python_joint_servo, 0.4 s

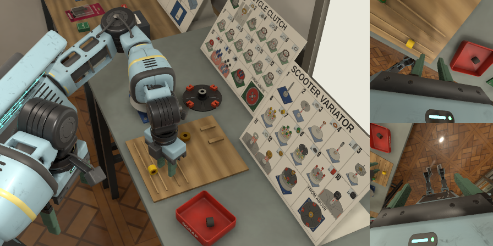R joints 159 15 -81 93 -50 104 -94, 365 -20 1204, 0 0 -100, 0 -100 0, 110. L joints -20 113 50 125 101 -80 116, 412 330 933, 1 1 -100, 90 -44 0, 32. Torso joints 374. Base. Camera 750 -457 1946, -24 67 -70, 94 34 0
right.servo_j([2.769, 0.265, -1.417, 1.623, -0.871, 1.823, -1.638])
right.gripper.move(0.110)
left.servo_j([-0.348, 1.979, 0.869, 2.179, 1.756, -1.396, 2.025])
left.gripper.move(0.032)
torso.move(0.374)
base.move(0.000, 0.000, 0.000)

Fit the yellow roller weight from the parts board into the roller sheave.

left.servo_j([-0.256, 1.789, 0.844, 2.310, 1.720, -1.512, 1.724])
